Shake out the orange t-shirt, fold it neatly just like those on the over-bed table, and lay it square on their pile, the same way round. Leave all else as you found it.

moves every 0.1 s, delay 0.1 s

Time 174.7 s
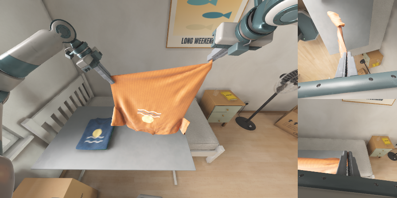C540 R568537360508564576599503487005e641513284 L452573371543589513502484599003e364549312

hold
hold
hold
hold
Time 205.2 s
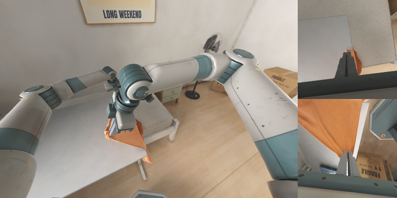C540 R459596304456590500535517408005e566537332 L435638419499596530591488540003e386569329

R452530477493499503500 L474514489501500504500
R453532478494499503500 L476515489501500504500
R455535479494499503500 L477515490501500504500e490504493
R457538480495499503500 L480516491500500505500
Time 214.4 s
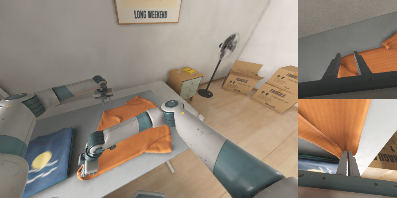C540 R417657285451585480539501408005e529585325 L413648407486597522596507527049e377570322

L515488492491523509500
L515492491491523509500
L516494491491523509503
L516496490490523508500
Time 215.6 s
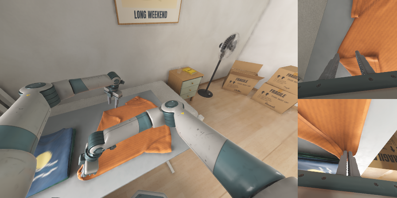C540 R417657285451585480539501408005e529585324 L428644398473596505583525450058e391564332

L521498483488522505500
R501498499 L522499483488522505500
L522499482488522504500
L522500482488522504500
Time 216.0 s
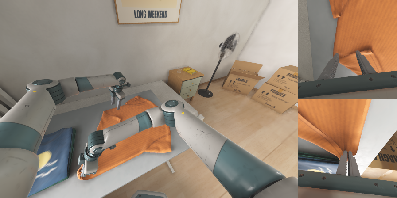C540 R417656285451585480539501408005e529584325 L435644393469595500567522429058e396563335

L522500481488522504500
L521500483488520503500
L519500484490517503500
L515499487492514502500
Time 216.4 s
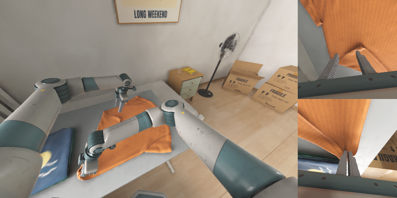C540 R417656285451585480539501408005e529584325 L441644388465593495548514413058e402563337

L512499490494510502500
L507499493496506501500
hold
L502499498499501500500
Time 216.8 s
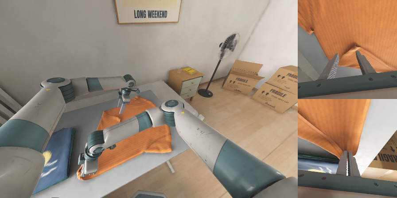C540 R417656285451585480539501408005e529584325 L444644385462592493538508408058e404563338

hold
hold
hold
L500502495500500497503
L499506491500499493504
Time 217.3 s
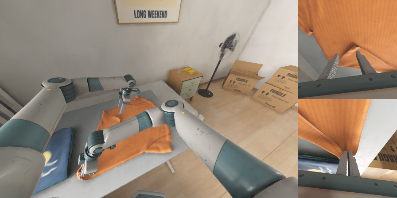C540 R417656285451585480539501408005e529584325 L445644385463593493537508408060e404564338

L497512484501499488500
L495517480501498485500
L495522479501498484500
L495525480501498486500e466513480
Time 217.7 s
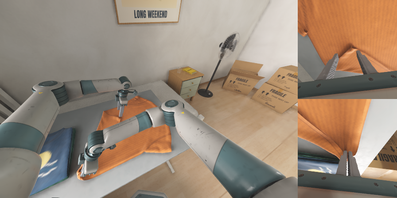C540 R417656285451585480539501408005e529584325 L443649380476597493540503408062e393567333

L495529484e478515485
L495530487500500495500
L496528491
L498522495
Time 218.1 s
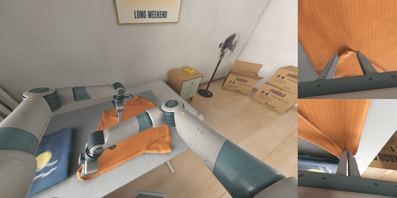C540 R417657285451585480539501408005e529585325 L442659375484598493540500408062e388572329

L499514497
hold
hold
hold
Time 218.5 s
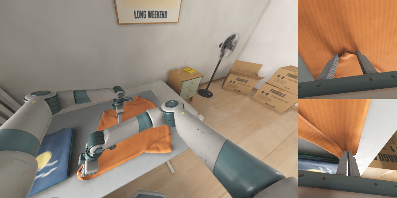C540 R417657285451585480539501408005e529585325 L441663375484599493540500408062e388574329

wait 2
L498498499500500500490
L496498499500500500490
L496498499500500500490
hold
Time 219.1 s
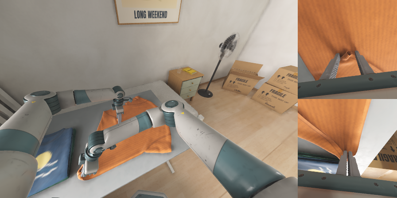C540 R417657285451585480539501408005e529585324 L440663375484599493540500408052e387574328

hold
L501499499500500500497
hold
L501499499500500500493
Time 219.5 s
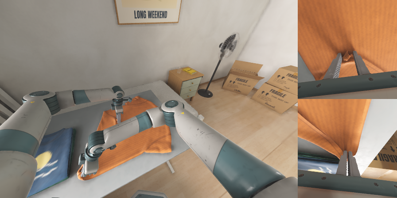C540 R417657285451585480539501408005e529585324 L440663375484599493540500408039e387574328

hold
hold
hold
L500498499500500500490
L500498499500500500490
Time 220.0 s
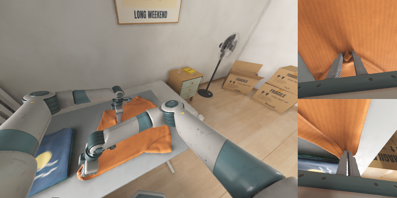C540 R417657285451585480539501408005e529585324 L440663375485599493540500408023e387574328

hold
hold
L501499500501500500493
hold
hold
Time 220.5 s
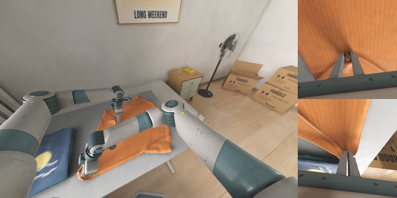C540 R417657285451585480539501408005e529585324 L440663375485599493540500408015e386574328

hold
L501499499500500501493
hold
hold
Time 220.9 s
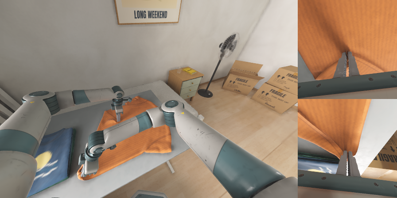C540 R417657285451585480539501408005e529585325 L440663375484599493540500408007e387574328

hold
hold
L500498499500500500495
hold
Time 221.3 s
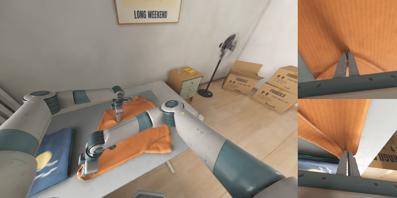C540 R417657285451585480539501408005e529585324 L440663375484598493540500408003e387574329

hold
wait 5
L499496499501500499500
L497492499
L493486500502501498500
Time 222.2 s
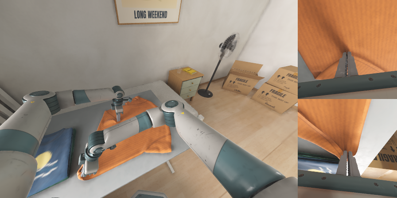C540 R417657285451585480539501408005e529585324 L439662375485599494540500408003e386573328

L490481500503501497500
L487475500504502496500
L484471500505502495500
L485471500505502495500
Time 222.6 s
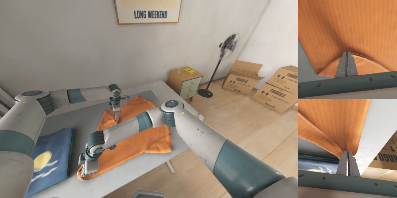C540 R417657285451585480539501408005e529585324 L436657375488599497539502408003e380570324

L486473500504502496500
L489479500503501497500
L492483500502501498500
hold
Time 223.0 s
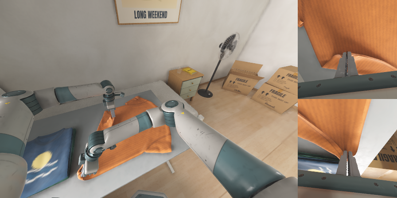C540 R417657286451585480539501408005e529585325 L432649376492600502537504407003e373567320

L498493499501500499500
hold
hold
hold
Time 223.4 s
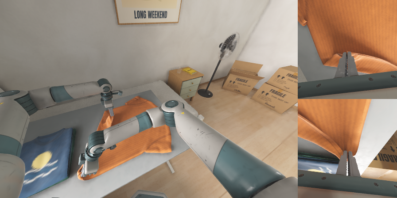C540 R417657285451585480539501408005e529585325 L431647376493600503537505407003e372566319

L501499499
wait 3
L497496500501501499500
L493492500e493493495
L486486501502502497500
L480481502502503496500
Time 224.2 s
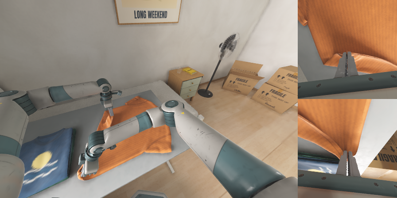C540 R417657285451585480539501408005e529585325 L430646376494600503536505407003e370565318

L473476504504504494500
L467474504505505493500
L462474504506506492500
L458476504506506492500
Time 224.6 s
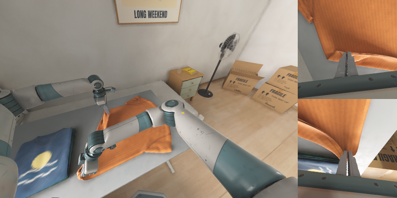C540 R417656285451585480539501408005e529584325 L420638378502600508532507406003e362561309

L456481504507507492500
L455486504507507492500
L454493503508507492500
L453498503508507491500
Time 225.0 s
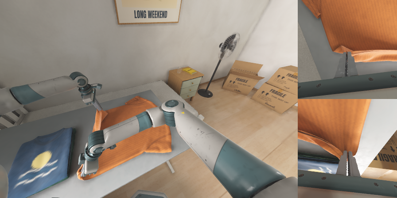C540 R417656286451585480539501408005e529584325 L406634379512598514526511404003e353561298

L453504502509506492500
L453507502509506492500e481500465
L454511501509506492500
L454513500509506492500
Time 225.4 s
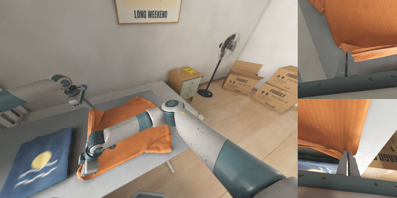C540 R417656286451585480539501408005e530584325 L393635380521596521521516404003e347561286

L455516499510507493500
L456518499510507493500
L459521498510507493500
L461524498510507492500
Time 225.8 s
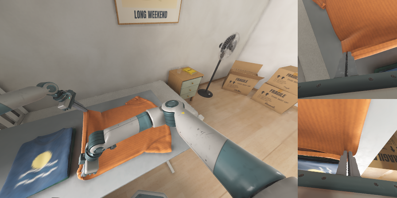C540 R417657286451585480539501408005e530585325 L379641380531591528515524404003e343563279

L465529498510507493500
L468532497509507493500
L473532497508506495500
L478529497507505496500
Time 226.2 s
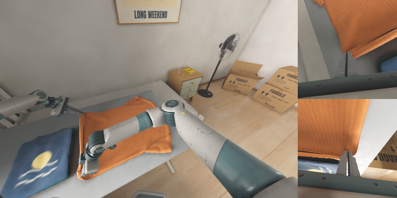C540 R417657286451585480539501408005e530585325 L368651380541585533510532406003e343567276

L484523498506504497500
L489518498504503498500
L494511498
hold
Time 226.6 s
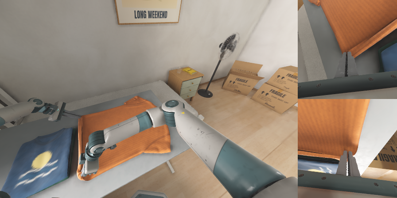C540 R417657286451585480539501408005e530585325 L363658379546581536507537407003e343570277

hold
hold
hold
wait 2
R501501498500499501510
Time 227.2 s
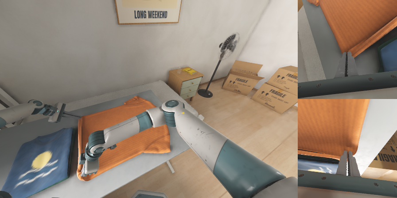C540 R417657286451585480539501408005e530585325 L362659379546581536507537407003e343571277

R501503498499499501506
R501504498
R501504499
R501504498500499501505
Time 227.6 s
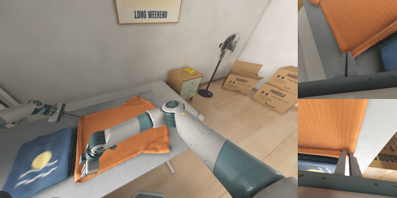C540 R417658285451584479540500408011e530586325 L362659379546581536507537407003e343571277

R500504497499499501500
R498504494498499503500
R494503491497499504500
R488503485495499507500
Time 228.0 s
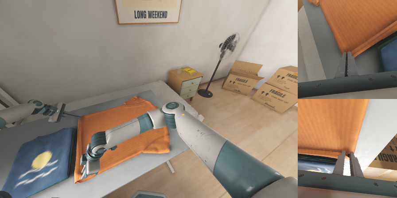C540 R416659284449583477541499409016e531588324 L362659379546581536507537407003e343571277

R482503481493498509500
R478502477492498510500
R477499477492497510503
R481493480494498509500
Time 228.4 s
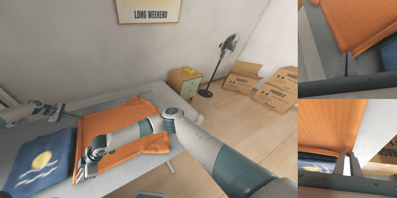C540 R410660278442576469543496410017e530596321 L362659379546581536507537407003e343571277

R486486486495498507504
R492478492498499504500
R497473497500500502503 L501498499500501500500
R500470500501501500500
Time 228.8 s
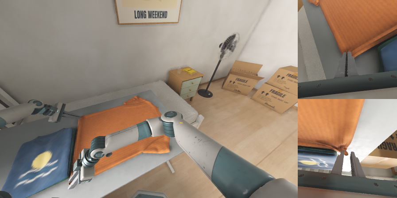C540 R406655275439571466545496411024e529597320 L362659379546581536507537407003e343571277

R502470502502502499500
R502473503502502499500
R502478502502501499500
R502486501502501499500
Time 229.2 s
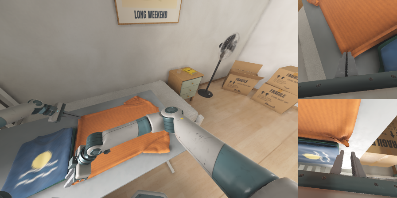C540 R407647276439572468543497410024e529591322 L362659379546581536506537407003e344571277

hold
hold
hold
hold
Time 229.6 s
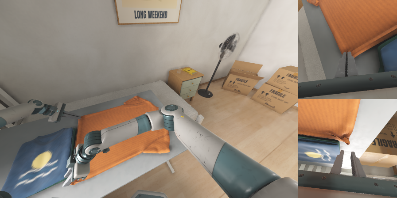C540 R407645276439573469543498410024e529590323 L362659379546581535506537407003e344571277

hold
hold
R501500500
hold
R501500501
Re499496501
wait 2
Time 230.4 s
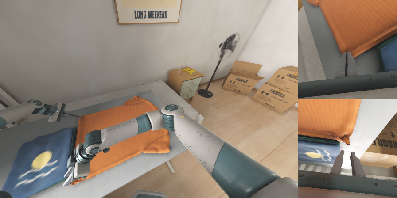C540 R407645277439573469543498410024e529589323 L362659379546581536506537407003e344571277

hold
hold
R507497502500500499504
R514494507500501498509
R524490514500502496500
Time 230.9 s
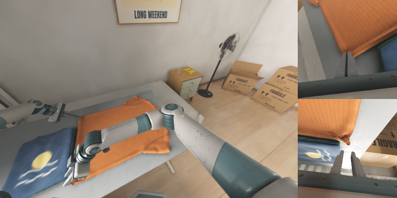C540 R408645277439573469543497410033e530588324 L362659379546581536506537407003e344571277

R533486519501503495508
R544482524501503493500
R553480529501504492508
R559478532501505491500
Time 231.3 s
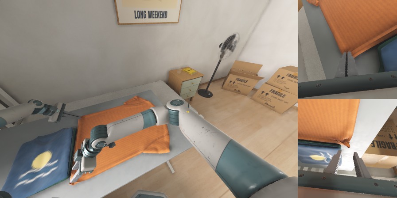C540 R418641283443577472539496408049e539582328 L362659379546581535506537407003e344571277

R562477532501505491507
R564477531501505490500
R565478531501505490507e549464510
R566479530501505490500e550465507
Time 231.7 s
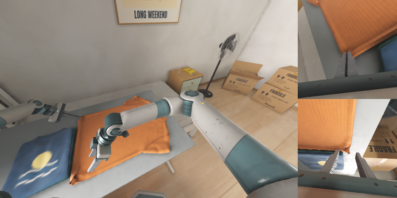C540 R437634294449582476533493406063e555572333 L362659379546581535506537407003e343571277

R567480530501505490507e551466504
R567482529501506491500e554469501
R568484528501506491506
R569487527501506491500
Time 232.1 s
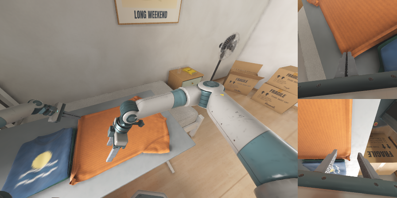C540 R457629303456587480527491404076e572562333 L362659379546581535506537407003e343571277

R570489527501506491506
R571492526501506491500
R571495525501506491505
R572497524501506491500e553484484
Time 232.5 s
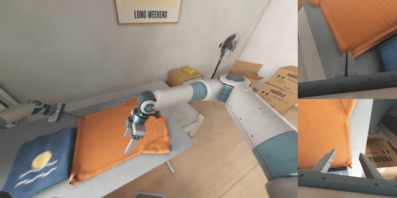C540 R481625313463592484518490402087e590555330 L362659379546581536506537407003e343571277

R572499524501506491506e553484481
R572499522501506492500e553485480 Le501500504
R573500521502506492505e552488476
R573498519502506492500e551488474
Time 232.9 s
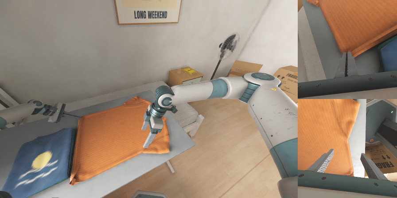C540 R501625319470594487512490401098e608550323 L362659379546581535506537407003e343570277

R574499518502507492505e551489471
R574499517501507492500e550492469
R574500515501507493505e546492467
R573499514501507493500
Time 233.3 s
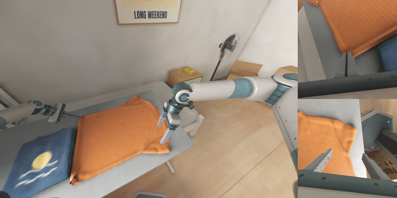C540 R523625325476597491504491400108e624548314 L362660379546581535506537407003e343570278

R574499512501507493504
R574499511501507493500
R575499510502507493504
R575500509502507493500
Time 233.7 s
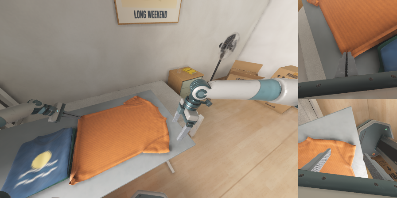C540 R546624330482598493496492400116e638546301 L362659379546581536506537407003e343570277

R575500508502507493504e534497460
R575500507501507493500e533498459
R575499506501507493503e529497460
R576499505501507494500e528499458
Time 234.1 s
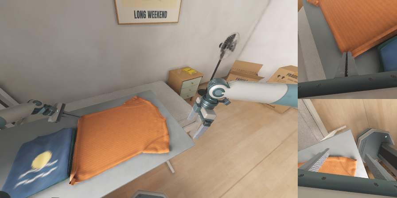C540 R569625332489599496488495401123e649546288 L362659379546581536506537407003e343570278

R576499504502507494503
R576499503502507494500
R574500502502506494500
R568500501502506495500
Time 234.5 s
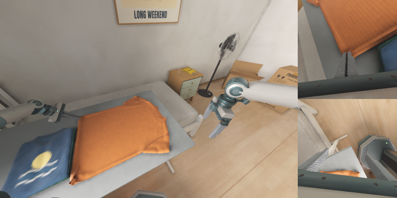C540 R592625334494600498480497402125e657547274 L362659379546581535506537407003e343570278

R559500500501505496503
R546499499501504496500
R535499499501503497500e506500485
R521499499e503499492
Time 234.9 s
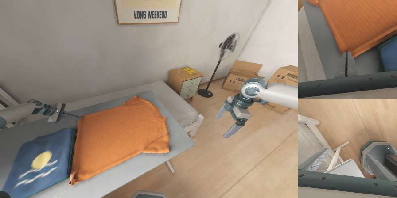C540 R610625334498600499475499403128e661548265 L361659379546581536506537407003e343570278

R512499499e502497495
R505500499500501499500
hold
hold
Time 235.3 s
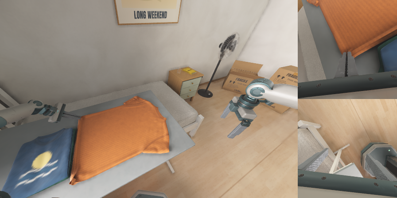C540 R614625334500600500474500404128e661548264 L362660379546581536506537407003e343571278

hold
R500499499
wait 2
R499499499
hold
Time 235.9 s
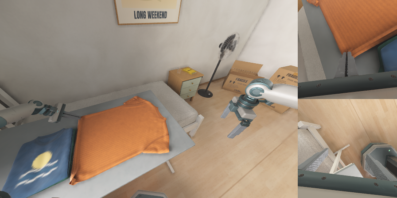C540 R614625334500600500473500404128e661548264 L362660379546581536506537407003e343571278

hold
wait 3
L501499500
L502499501 B500500502
L505499503 B500500504
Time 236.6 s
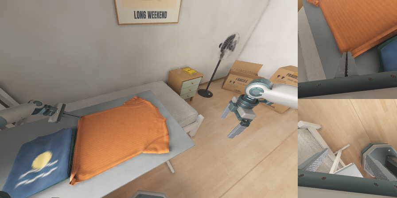C540 R614625334500600500473500404128e661548264 L362660379546581535506537407003e343571278

L507499504500501500500 B501500505
L510499506500502500500 B501500507
L512499508 B501500509
L514498510501503500500 B501500511
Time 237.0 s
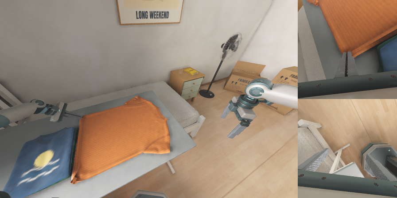C540 R614625334500600500473500404128e661548264 L364660381547581535505537407003e344571280

L516498511501503500500 B501499512
L519498513501504500500 B501499513
L522499514500504500500 B502500515
L525499516500504500500 B502500517
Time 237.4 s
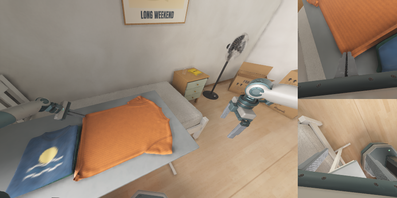C540 R614625334500600500473500404128e661548264 L370660385548581533502537407003e346573284

L526499517500504500500 B502500518
L528499518500505500500 B502499519
L530498518500505500500 B503499520
L532499519500505500500 B502499522
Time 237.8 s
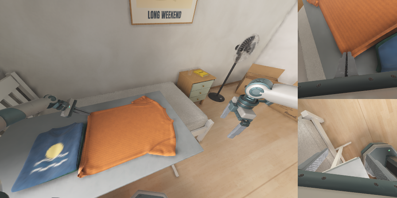C540 R614625334500600500473500404128e661548264 L378660391550581531497537407003e350575290

L535499520500505500500 B502500523
L536499519501506500500e517504526 B502500524
L537498519500506500500 B503499524
L539498520500506500500 B503499525
